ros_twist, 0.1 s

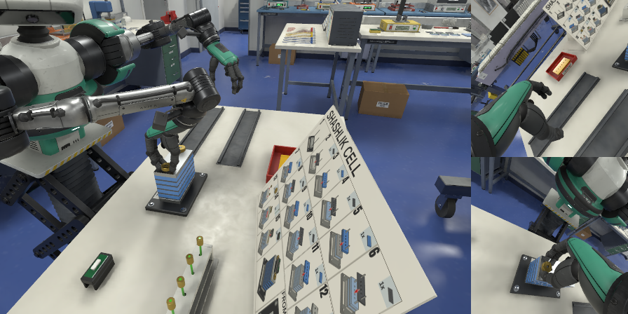R 430 -65 121, 0 0 -100, -99 12 0, 17, tips 14 31 125, 24 63 126, 6 63 126, -10 40 64, -21 39 58. L 415 322 182, 0 -1 -100, -98 21 0, 77, tips 15 -1 124, 24 -93 125, 7 -93 126, -10 -40 66, -22 -39 59. Base. Camera 777 -516 496, -30 78 -54, 93 36 0

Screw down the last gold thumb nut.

right_twist: {linear: {x: -0.004, y: -0.004, z: 0.003}, angular: {x: -0.01, y: 0.01, z: -1.78}}
right_gripper: {position: 0.002}
right_thumb: {thumb_x: 0.000, thumb_y: 0.000, thumb_z: 0.000}
right_index: {index_x: 0.000, index_y: 0.000, index_z: 0.000}
right_middle: {middle_x: 0.000, middle_y: 0.000, middle_z: 0.000}
right_ring: {ring_x: 0.000, ring_y: -0.001, ring_z: -0.017}
right_little: {little_x: 0.005, little_y: 0.005, little_z: -0.012}
left_twist: {linear: {x: 0.000, y: 0.000, z: 0.000}, angular: {x: 0.00, y: 0.00, z: 0.00}}
left_gripper: {position: 0.077}
left_thumb: {thumb_x: 0.000, thumb_y: 0.000, thumb_z: 0.000}
left_index: {index_x: 0.000, index_y: 0.000, index_z: 0.000}
left_middle: {middle_x: 0.000, middle_y: 0.000, middle_z: 0.000}
left_ring: {ring_x: 0.000, ring_y: 0.000, ring_z: 0.000}
left_little: {little_x: 0.000, little_y: 0.000, little_z: 0.000}
cmd_vel: {linear: {x: 0.000, y: 0.000}, angular: {z: 0.00}}
